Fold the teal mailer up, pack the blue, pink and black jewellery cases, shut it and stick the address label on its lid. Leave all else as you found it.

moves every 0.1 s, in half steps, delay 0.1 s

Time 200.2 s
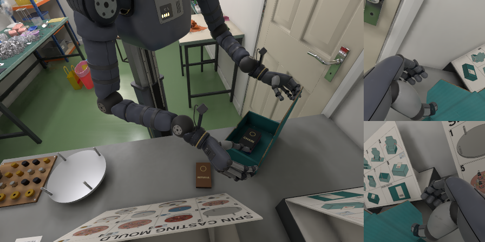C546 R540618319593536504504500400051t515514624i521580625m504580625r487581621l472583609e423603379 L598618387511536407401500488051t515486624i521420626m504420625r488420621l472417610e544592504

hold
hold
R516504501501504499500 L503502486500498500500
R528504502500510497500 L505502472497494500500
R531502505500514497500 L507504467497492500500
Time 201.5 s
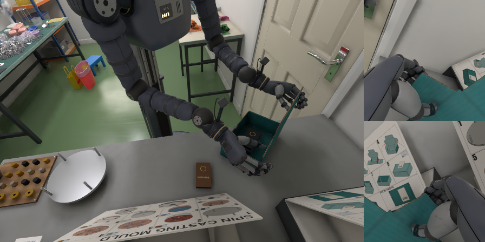C546 R552619321593534489488500401051t515514624i521580625m504580625r487581621l472583609e446604398 L598619374524534409403500474051t515486624i521420626m504420625r488420621l472417610e538600487

hold
hold
hold
Re494502492
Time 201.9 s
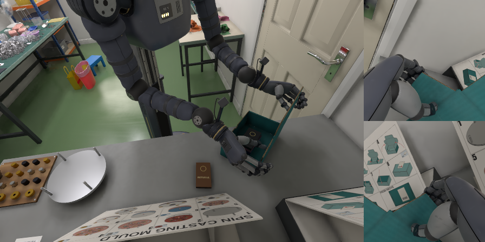C546 R552619321593534489488500401051t515514624i521580625m504580625r487581621l472583609e446604398 L598619374524534409403500474051t515486624i521420626m504420625r488420621l472417610e537600486

Re480504472
Re470506454 L500498500
Re468504444
Re468502435
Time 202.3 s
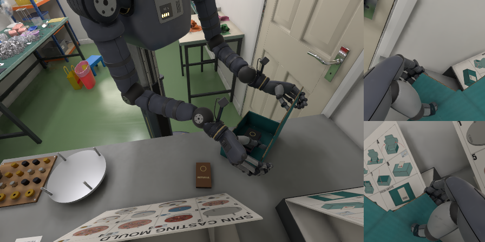C546 R552619321593534489488500401051t515514624i521580625m504580625r487581621l472583609e442605392 L598619374524534409403500474051t515486624i521420626m504420625r488420621l472417610e537600487

Re468500430
Re471496424
Re475490420
Re479484418
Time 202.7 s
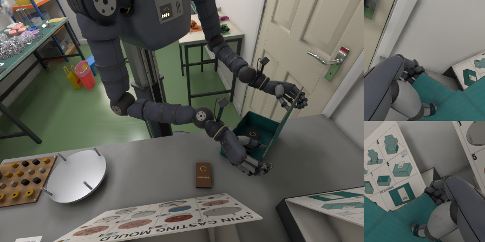C546 R552619321593534489488500401051t515514624i521580625m504580625r487581621l472583609e435605378 L598619374524534409403500474051t515486624i521420626m504420625r488420621l472417610e538600487

Re485480415
Re490476415
Rt500503500i500497500m500497500r500498500l500499500e496472421 Lt500497500i500503500m500502500r500502500l500501500
R499498501500500500500t500505500i500495500m500495500r500495500l500496500 L497500503500498500500t500494500i500505500m500505500r500505500l500504500
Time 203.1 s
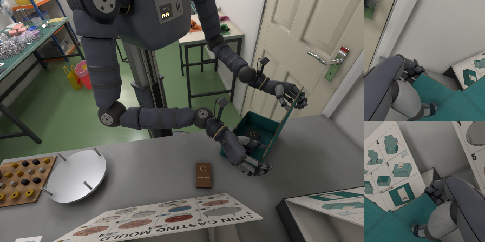C546 R552619321593534489488500401051t515514624i521580625m504580625r487581621l472583609e432601359 L598619374524534409403500474051t515486624i521420626m504420625r488420621l472417610e538600487

R493500504500502500500t500505500i500495500m500495500 L494500506i500505500
R492498509500504500500t500505500i500495500m500495500r500495500l500496500 L493498510500496500500i500506500m500505500r500504500l500504500
R490498507500504500500t500504500i500495500m500495500r500495500l500496500 L493498510500496500500t500496500i500506500m500505500r500504500l500504500
R492500506500504500500t500504500i500495500m500495500r500495500l500496500 L493500507500496500500i500506500m500505500r500504500l500504500
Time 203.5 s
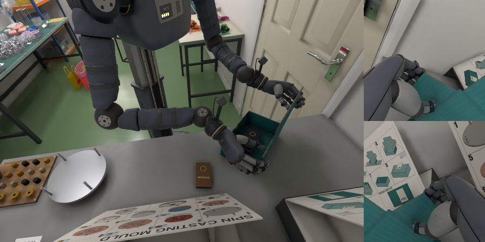C546 R551619322593534486486500401039t515519625i521574625m504574625r487575621l472578609e431599355 L597619375526534410404500472039t515480624i521427626m504426625r488425621l472422610e536600487

R492500506t500504500i500495500m500495500r500501500l500496500 L493500507500496500500t500496500i500506500m500505500r500504500l500504500e496500504
R492498506500504500500t500504500i500495500m500495500r500502500l500496500 L493498507500496500500t500496500i500506500m500505500r500499500l500504500
R490498504t500505500i500495500m500495500l500496500 L492498509t500496500i500506500m500505500l500504500
R492500506500504500500t500505500i500495500m500495500l500495500 L492500509500496500500t500496500i500507500m500505500l500505500
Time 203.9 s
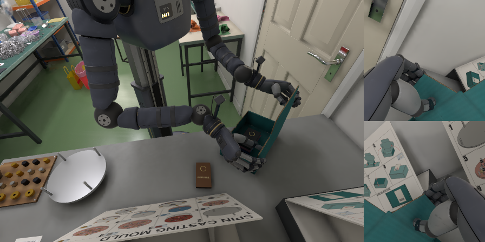C546 R549619323593534484483500401029t516524625i521567625m504567625r487575622l472573609e430599357 L596618377529534411405500469028t515476624i521434626m504432625r488427621l472427610e535601488

R492500506500506500500t499505500i500495500m500495500l500495500 L493500507500494500500t500496500i500507500m500505500l500505500
R493498510500508500500t499505500i500495500m500499500l500495500 L490498504500492500500t500499500i500502499m500505500l500505500
R495498511500512500500t500501499i500499499m500499499l500493500 L489498503500488500500t500501500m500505500l500506500
R497500511500514500500t501508498i500495499m500498499r500499500l500492500 L487500502500486500500m500505500l500506500
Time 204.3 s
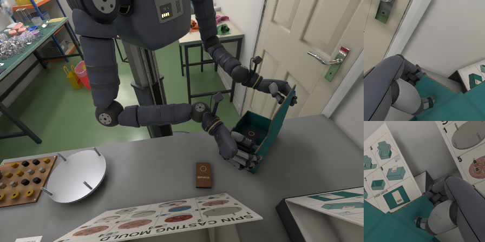C546 R547619324592534479478500403020t515529625i521564626m504564626r487575622l472567610e429600360 L594618379533535412407500464021t515474625i521438626m504438625r488426621l472433610e532601488

R499500513500514500500t502515495i499491497m500495498r500498500 L486500500500486500500t500498500i500502500m500500499l500508500
R499500513500514500500t503519494i499489497m500494498r500497500 L487500499500486500500t501489498i500506499m500501499r500501500
R500500514500514500500t502515495 L487500499500486500500t502482495i500511497m500502498
R502498510499510499500i500490497m500494498r500497500l500499500 L490500499499490499500t502481494i500514495m500504498r500502500
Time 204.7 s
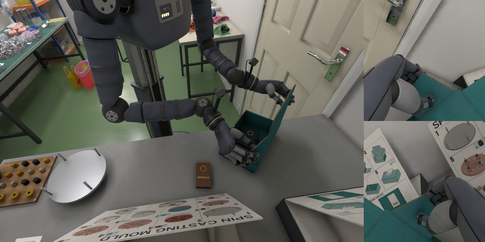C546 R546619326589535470467500405008t515538622i521560624m504561625r487573622l472560609e432602366 L592618379543535416411500454017t515470624i521437626m504440625r488426621l472441610e526603484

Rt501507498m500493497l500498500 Lt502486496m500505498r500502500
R501500501500502500500r500497500 L499500499500498500500t501490497i499510497m501506498l500501500
Rt502507498m501494498 Li499506498r500502500l500502500
R500500508500504500500r500497499l500499500 L493500499500496500500t501491497i499505499m500505498
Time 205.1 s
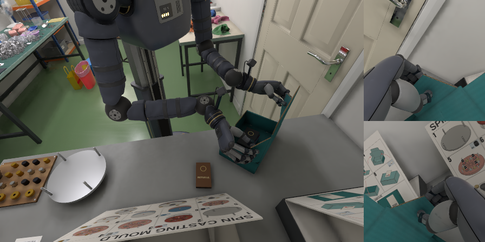C546 R546619327588534467464500407002t515540621i521555623m504559624r487570622l472558609e434603369 L591618379545534418412500452004t515463622i521446623m504443624r488428621l472442610e523604482

R500500517500508500500t502508498l500499500 L482500496500490500500t501490497i500505499r500502500l500502500
R502500524500508500500i499494499r500498500e514506517 L476500493m500505498
R505498527500506500500t501507498i499494498m500494498l500499500 L476500490500496500500t501491497i500506498m501506498r500502500l501502499
R509498525500502500500i499492497m500493497l500498500 L477498489i500508497m501508497l502503499
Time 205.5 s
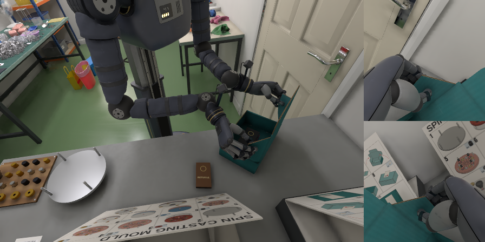C546 R546619330586534462460500408000t516542621i521556624m505558624r488568621l472557609e436604371 L588618379549534420415500448000t516459621i521446624m504443624r488430621l471444610e520604480

R512500522500498500500t501506498i500491497m500493498r500498500 L479498485500502500500r500502500
R513500521500494500500 L480500483500504500500i499509497l502501500e501500496
R513500521500492500500t501508497m500496499l500499500 L481500482500506500500m500507497r500502500
R517500520500490500500t500510496m500497499r500498500 L486498480500510500500l502500500
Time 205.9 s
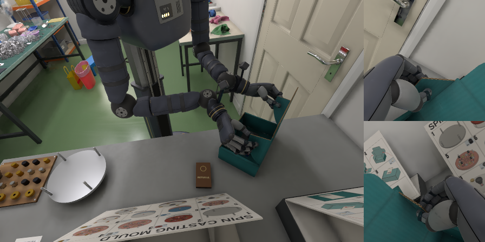C546 R548619334587534463461500408000t517540623i521556624m504555624r488566621l472556609e437604374 L584618376548535420414500448000t516459622i521446624m505445623r488432621l472447609e518605478

R519500518500488500500 L488500478499512499500m500505499l501500500
R514500514500490500500t499510496 L491500483497510500500t500490497m500503500r500502500
R510500510i499489496r500498500 Lm500503499l499500500
Rt499509496i500489496 Lm500504498
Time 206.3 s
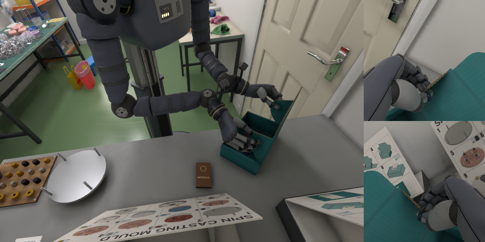C546 R550618337588534467466499406003t517540623i521559625m504557625r488564621l472555609e438604373 L582618374544534417412500453002t517462623i520445625m504446624r488434621l473446609e519605478

Li500511496m500505498r500501500
Rt499508497i500489496r500499500 Lt499492497i500510496m500505498r500501500
R496500507501490499500t499503499i499495498m500498499 L493502502500510500500t499497499i500504499m500502500
R485502507501484499500t500499500i499500500m500501500r500501500 L490502513500516500500t500501500i500499500m500499500r500499500
R486502509501482499500t500498500i499502500m500502500r500503500l500502500 L489502511499518501500t500502500i500498500m500498500r500497500l500498500
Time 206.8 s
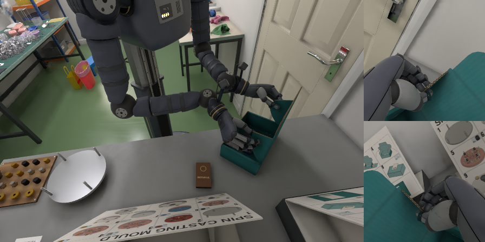C546 R550619337589534469467499405003t517540623i521559625m504557625r488562621l472555609e436604373 L582618374543534416411501454001t516461623i520444625m504445624r488436621l472446609e520605480

R494500509500480500500t500497500i500503500m500504500r500505500l500504500 L490500504500518500500t500504500i500498500m500497500r500495500l500496500
R500500508500480500500t500496500i500503500m500504500r500505500l500505500 L493500499500520500500t500505500i500498499m500496499r500495500l500495500
R503500508500480500500t499490501i500507499m500510500r500509500l499513500 L493500496500520500500t500511501i500491499m500489500r500491500l500488500
R502500510500480500500t499489501i501507499m500510500r500505500l500513500e483488469 L491500497500520500500t499510501i500490499m500487500r500494500
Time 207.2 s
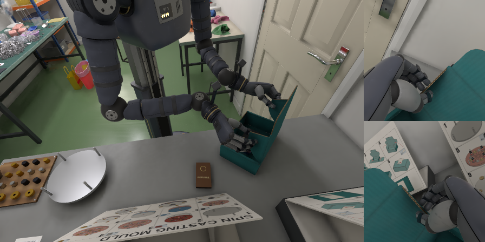C546 R548619339592534482480500402011t517537623i520565626m504562625r488567621l472558609e430603368 L580618376531534411406500467010t516464623i520438626m504441624r488431621l472443609e523603487

R502500510500482500500t499490502i501505499m500510500r500501500e484488468 L490500499500518500500t499508501i501491499m501489501r500498500l500491500
R504500510500480500500t499494501m500503500l501505500 L491500494500520500500t499504501m500496501r500504500l500493500
R507500510500478500500m500499500 L493500490501522501500t499502501m500501501
R490496504500484506500i500495499 L496496510504516501500i501503500
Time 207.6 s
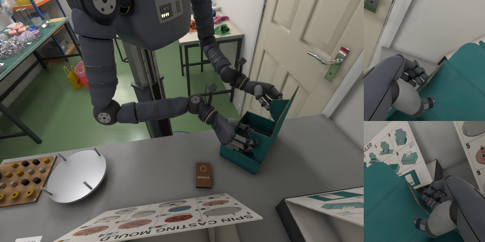C546 R549619341594534495495500400034t515525624i521576625m504572625r488570621l472571610e426600361 L577619375518534408402500481033t515474624i521425625m504428625r488427621l472431609e528601492

R463492498500490511500i500493499 L498492537510510501500t500501500i500505500m500503500e535476545
R446490492500494514500i500493499 L499490552516506501500i500505501e539470555
R442488491499494516500i500494500 L498488557517506500500i500505501e538466556
R446486492497492520500 L499488555521508501500i500505500e543460553
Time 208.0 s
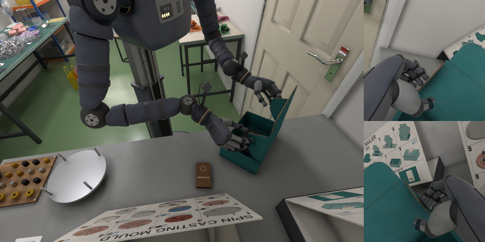C546 R542618341591541504504500400031t515525624i521571625m504570625r488570621l473572610e418596354 L576617381509541409401500490032t515476624i521427625m504431626r488430621l472429609e536596501

R449488492498490525500 L502486552525510502500m500499500e553452549
R453488494496490530500i500501500 L501486545527510501500i500501500e556450540
R459486496496488530500 L498486542528512500500e553452532
R462486496496488530500 L498486540530512501500i500499500e550452526
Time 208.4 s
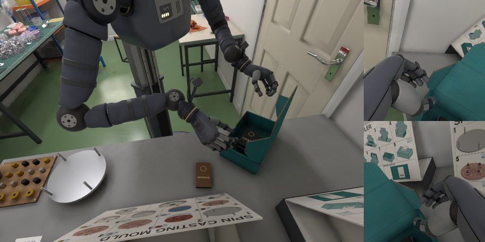C546 R530615340582557508511499401029t515524624i521567625m504570625r488570621l473572610e410587344 L576615393503557418400500497030t515476624i521432625m504430625r488430621l472428609e547586512

R462486496496488527500 L498486537530512501500
R473492499499492518500 L498492525520508500500
hold
R500500500
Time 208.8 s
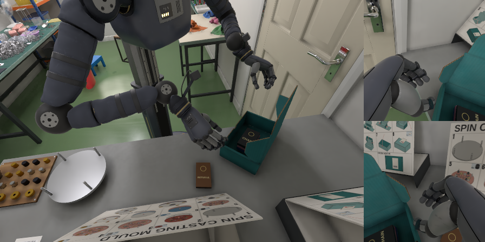C546 R522613340569571513519500402030t515524624i521569625m504570625r488570621l473572610e407579336 L575613401497572431400500505031t515476624i521431625m504430625r488430621l472428609e556577517

hold
R501500499500498500500t500496500i500504500m500503500r500504500l500503500 L503500500500502500500t500503500i500497500m500498500r500497500l500497500
R512500476500488500500t500488500i500512500m500511500r500512500l500510500 L525500491499512501500t500511500i500488500m500489500r500489500l501489500
R525500449499474499500t500489500l500510500 L553500482499526501500
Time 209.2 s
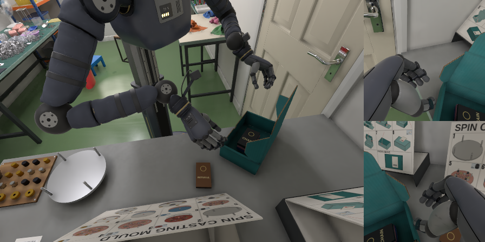C546 R522613340568572514519500402031t515524624i521570625m504570625r488570621l473572610e407579335 L575613402496572431400500505031t515476624i521430625m504430625r488429621l472428609e556577517

R532500433500466497500l500508499 L569500478497532500500l500492500
R533500429501466499500 L573500476497534500500l500497500
R531500430501466499500 L572500478499534501500
R532498433503466497500 L569498478499534501500
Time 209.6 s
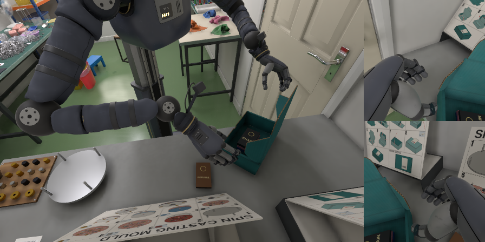C546 R528614328564571529541500409053t515513624i521581625m504581625r488581621l472583609e408568325 L588614397481571432404500527052t515486624i521419625m504419626r488419621l472417609e567567516

R537500441503466497500 L556502468496530501500
R546506450501468496500 L542510454494526500500
R550510471501476496500 L520516447496518501500
R552514501500486497500 L501518448496510501500
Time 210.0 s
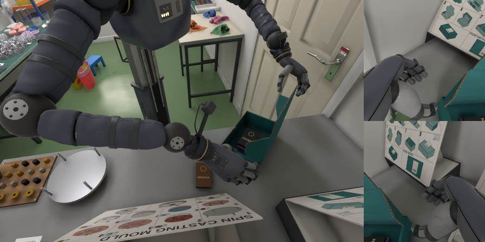C546 R536614316556569546563501422053t515513624i521581625m504581625r488582621l472583609e418557314 L599615390464569437413500549053t515487624i521419625m504419626r488419621l473417609e579558507

R550518523501490499500 L485518452497508500500
R547520532503492497500 L478514459499508501500
R533514532500494497500 L474508469499506501500e507508473
R517508534500494500500 L470506482500506500500
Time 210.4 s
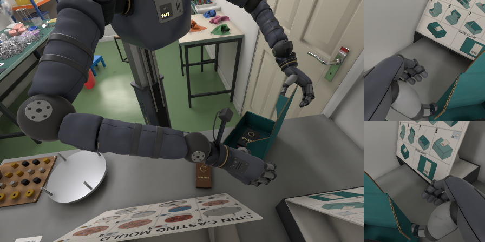C546 R547618319553567552570500429053t515513624i521581625m504581625r488582621l472583609e430558311 L597618379459567438417500556053t515487624i521419625m504419626r488419621l473417609e583560496

R509502534500496500500 L467502488
R509498537500496500500 L466500486t500501500
R513498535 L466498481
R519498532 L474498475
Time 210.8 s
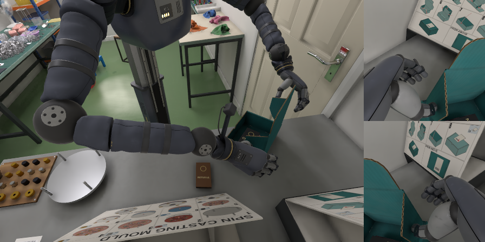C546 R550619327551567554573500431053t514513624i521581625m504581625r488582621l472583609e432562313 L590619375457567440418500558052t514486624i521419625m504419626r488419621l473417609e582563494

R526500528500498500500 L480500469500504500500t502502501
R530500521500494500500t502499500 L483500466500506500500
R523502514t503499500 L488500475500506500500
L496502490500502500500t503500500
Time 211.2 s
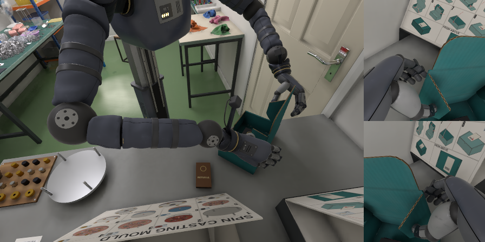C546 R556619333549567555575500433053t513513624i521581625m504581625r488582621l472583609e437565314 L585619369456567441420500560054t513488625i521419625m504419626r488419621l473417609e581567490

Lt503499500
Rt503500501
Lt503499500
Rt502501501 L501500499t502498500
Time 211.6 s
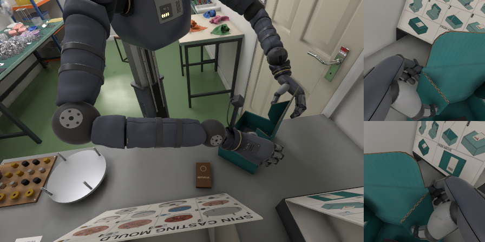C546 R557619333549567556575500434054t515512624i521581625m504581625r488582621l472583609e438565315 L584619368455567441421500561054t515488625i521419625m504419626r488419621l473417609e581567488

Rt501500500i500495500m500495500r500495500l500494500 L500500497t501500500i500505500m500505500r500505500l500505500
R501498501500498500500t500500499 L496498496500498500500
R504496501m500495500r500495500l500494500 L493496493t500501500i500505500m500505500l500505500
R506496503i500496501m500495501r500495500l500494500 L493498493i500505500m500505500r500504500l500505500
